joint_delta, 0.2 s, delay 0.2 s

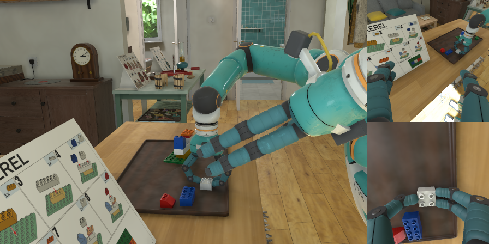R joints 58 96 -46 130 -95 75 78, 370 -337 15, 0 -1 -100, -91 42 0, 29, tips 0 -26 130, 12 21 131, -12 21 131. L joints 67 58 -2 139 -96 83 -71, 426 86 281, 42 -70 -58, -86 -51 -2, 126, tips 0 75 145, 12 -74 147, -12 -74 147. Torso joints 397. Base. Camera 590 458 423, -19 -94 -27, -98 20 -3

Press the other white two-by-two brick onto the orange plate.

R503504503500507502497482t500515493i500489495m500489494
